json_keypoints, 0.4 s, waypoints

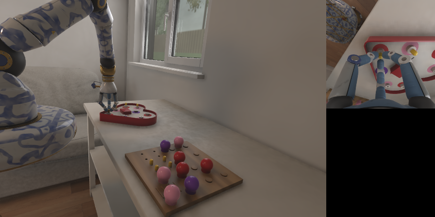R 366 356 65, 2 1 -100, 93 37 3, 12, tips 0 -14 146, 11 7 147, -12 7 146. Camera 287 -603 352, 36 89 -27, 93 -36 8
{"arm": {"points": [363.2, 355.0, 184.7, 351.1, 350.5, 64.3, 380.7, 362.2, 65.1], "thumb": [0.0, -14.3, 146.2], "index": [11.5, 6.5, 146.7], "middle": [-12.2, 7.0, 146.3]}}

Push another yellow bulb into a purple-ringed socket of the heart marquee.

{"arm": {"points": [379.4, 301.1, 207.6, 359.3, 291.1, 87.0, 405.0, 314.6, 88.4], "thumb": [0.0, -23.4, 146.2], "index": [20.5, 11.6, 146.3], "middle": [-20.3, 12.0, 146.3]}}
